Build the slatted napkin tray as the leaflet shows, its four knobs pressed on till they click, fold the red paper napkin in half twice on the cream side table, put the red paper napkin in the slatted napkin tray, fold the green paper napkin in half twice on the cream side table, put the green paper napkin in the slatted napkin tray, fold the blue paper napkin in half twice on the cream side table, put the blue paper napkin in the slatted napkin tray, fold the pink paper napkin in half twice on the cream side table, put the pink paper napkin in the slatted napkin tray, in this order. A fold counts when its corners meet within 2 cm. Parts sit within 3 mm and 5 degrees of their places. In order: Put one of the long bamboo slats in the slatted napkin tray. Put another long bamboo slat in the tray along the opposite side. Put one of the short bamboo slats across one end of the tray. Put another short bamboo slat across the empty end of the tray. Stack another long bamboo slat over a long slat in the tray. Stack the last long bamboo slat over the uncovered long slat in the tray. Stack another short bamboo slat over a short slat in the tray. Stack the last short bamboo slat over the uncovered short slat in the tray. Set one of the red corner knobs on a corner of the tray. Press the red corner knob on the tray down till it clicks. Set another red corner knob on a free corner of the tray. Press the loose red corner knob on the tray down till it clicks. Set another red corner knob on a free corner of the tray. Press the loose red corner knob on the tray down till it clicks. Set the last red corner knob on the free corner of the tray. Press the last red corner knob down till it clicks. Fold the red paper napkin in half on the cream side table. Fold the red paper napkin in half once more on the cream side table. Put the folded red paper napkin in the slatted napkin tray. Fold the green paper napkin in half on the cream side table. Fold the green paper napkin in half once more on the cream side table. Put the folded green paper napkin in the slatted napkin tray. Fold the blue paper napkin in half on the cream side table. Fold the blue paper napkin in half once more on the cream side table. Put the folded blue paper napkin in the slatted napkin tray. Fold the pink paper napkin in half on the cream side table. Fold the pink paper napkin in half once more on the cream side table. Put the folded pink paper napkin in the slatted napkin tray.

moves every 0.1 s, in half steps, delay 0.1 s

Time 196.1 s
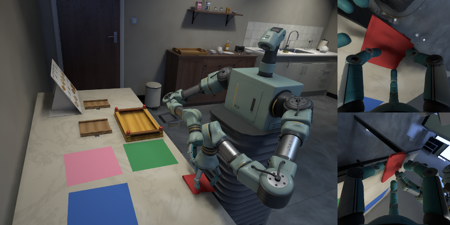C525 R551666463511561421508421440052t500466647i529517647m471517647e519638574 L550662434500600500598500482056t500535647i532482647m469482647e590612377

R503534490499524502500 L525468382500548500500t500494499i492504498m508504498e597486450
L524476376500550500500t500498500i498501500m502501500e599492457
L520480393500544500500t500495499i494503499m505503499e584494467
R500500500 L516484417498534499500t500502501i501499501m498499501e561496478
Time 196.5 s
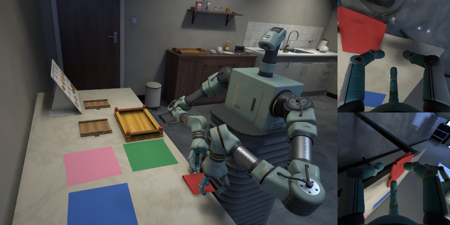C525 R551670462503561420502420440052t500466646i529517647m471517647e525645574 L554657415500600501590501457046t500531646i527484646m474485646e607610369

L511488448498522499500
Lm497498501
hold
hold
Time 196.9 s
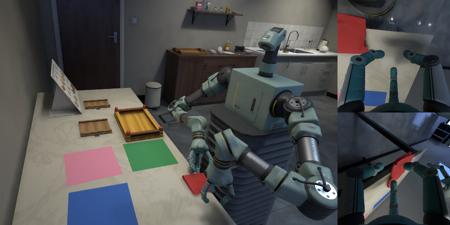C525 R551671462503560420502420440052t500466646i529517647m471517647e525645574 L555656408500600500586500448050t500533647i528483647m472484647e611609368

hold
hold
hold
R500498503 L499498504
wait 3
